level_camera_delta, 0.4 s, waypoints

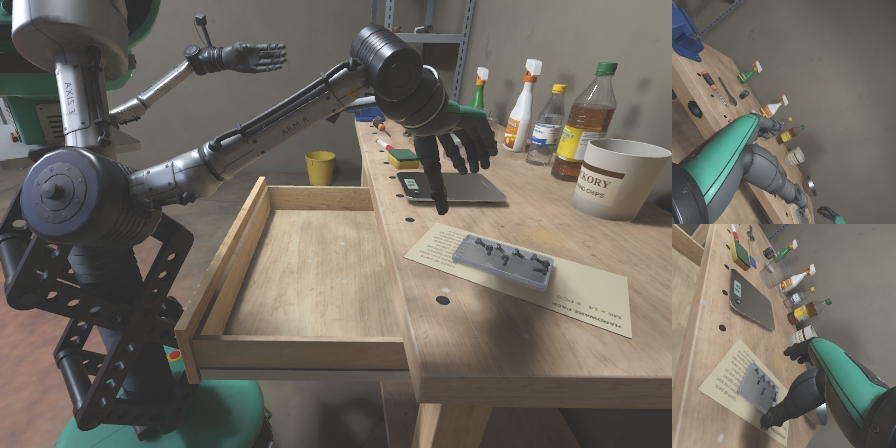R 172 179 460, 41 91 -4, 52 -21 83, 96, tips 16 -9 124, 21 103 125, 4 103 125, -13 104 122, -28 103 103. L -193 22 1033, 68 -12 -72, -73 -4 -68, 96, tips 15 12 123, 21 -106 124, 4 -106 125, -13 -107 122, -28 -104 102. Camera 472, 1 47 88, 100 -1 0

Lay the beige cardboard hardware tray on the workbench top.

done
